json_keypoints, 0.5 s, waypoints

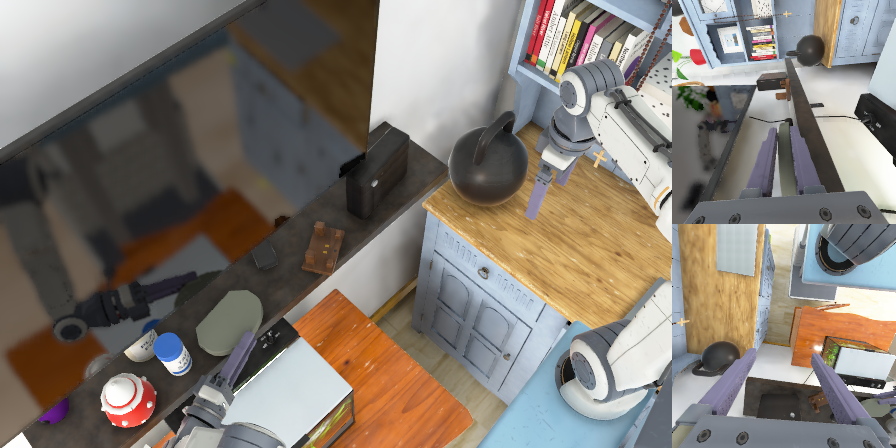R 509 -311 297, 0 0 -100, 0 100 0, 80. L 808 146 24, 30 -96 -1, -1 0 -100, 18. Camera 330 348 1156, 39 -38 -84, -74 -68 -4
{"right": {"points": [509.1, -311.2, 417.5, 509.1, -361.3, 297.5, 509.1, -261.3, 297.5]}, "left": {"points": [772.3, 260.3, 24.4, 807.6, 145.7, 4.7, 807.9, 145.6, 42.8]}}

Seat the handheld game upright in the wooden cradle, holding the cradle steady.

{"right": {"points": [538.9, -281.7, 384.2, 543.8, -318.8, 266.3, 535.8, -259.5, 262.5]}, "left": {"points": [749.6, 251.1, 67.8, 789.0, 137.9, 56.3, 793.8, 139.4, 76.0]}}
